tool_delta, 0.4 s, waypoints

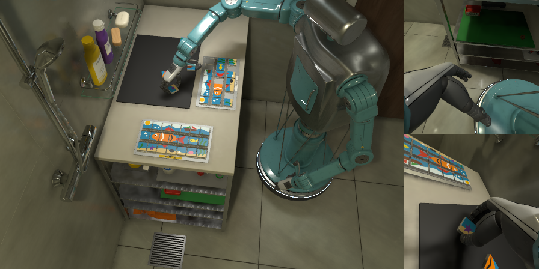R -146 1375 1151, 0 100 0, -82 0 -58, 37, tips 15 20 124, 21 72 125, 4 72 125. L 427 1747 847, 23 75 62, 81 -50 30, 96, tips 15 12 123, 21 -106 124, 4 -106 125. Base. Camera 2219, 0 84 54, 100 0 0

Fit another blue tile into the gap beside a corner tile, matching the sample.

R554441480500500525484t500512498i500494499m500495499 L500500501 B499500500
